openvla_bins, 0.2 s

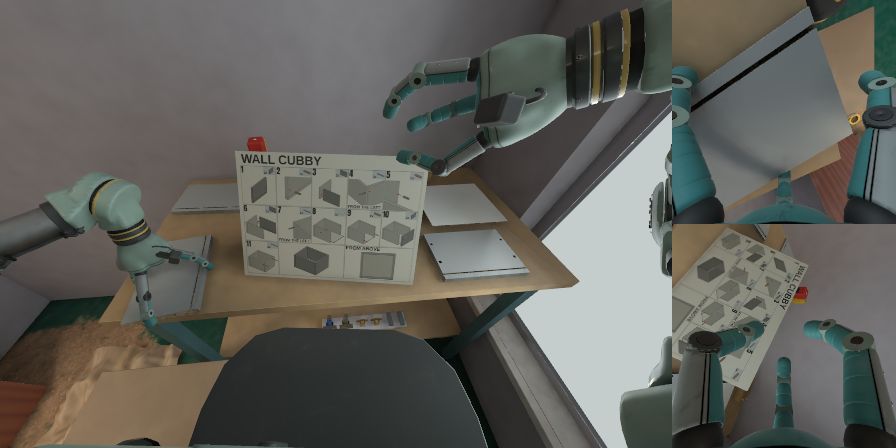R 94 -125 297, -68 1 73, -1 -100 0, 50, tips 0 -33 146, 29 17 147, -29 17 147. L -397 153 529, 5 84 54, 23 51 -83, 142, tips 0 89 143, 84 -47 138, -83 -47 139. Base. Head 1 45. Camera 1299, 0 -71 -71

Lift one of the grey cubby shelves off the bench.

128 128 128 128 128 128 90 128 128 128 128 128 128 128 128 128 128 128 128 128 128 128 255 128 132 125 121 132 133 138 134 134 128 128 128 128 128
